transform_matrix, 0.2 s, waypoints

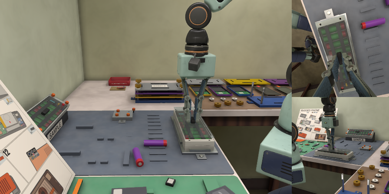R 300 131 889, 0 0 -100, 75 66 0, 11. Base. Camera -9 705 1146, 62 -72 -30, -76 -65 0
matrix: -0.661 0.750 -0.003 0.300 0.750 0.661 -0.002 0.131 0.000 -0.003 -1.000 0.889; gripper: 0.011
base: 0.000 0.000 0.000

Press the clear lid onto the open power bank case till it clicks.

matrix: -0.661 0.751 -0.003 0.299 0.751 0.661 -0.002 0.131 0.000 -0.004 -1.000 0.884; gripper: 0.000
